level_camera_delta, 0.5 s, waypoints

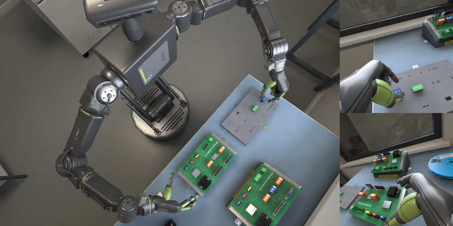R 11 738 -84, 55 53 65, 76 -1 -65, 96, tips 15 -12 123, 21 106 124, 4 106 125, -13 107 122, -28 104 102. L 397 776 289, -27 90 -35, -78 1 63, 13, tips 15 -27 124, 15 -67 126, 7 -44 75, -10 -40 66, -21 -39 60. Base. Camera 842, -6 96 28, 100 6 0

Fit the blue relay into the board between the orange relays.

R500500500 L507531507500500500501t500500500i500500500m500500500r500500499l500500500
